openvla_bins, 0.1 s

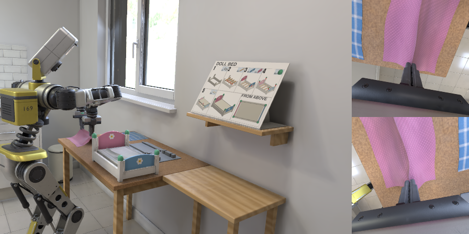R -558 113 1891, -11 96 27, 82 -6 57, 2. L -670 77 2047, 2 100 8, -82 6 -57, 2. Base. Camera 547, 6 -98 -18

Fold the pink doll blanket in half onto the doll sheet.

128 119 127 128 128 127 0 129 119 126 129 128 128 1 128 128 128
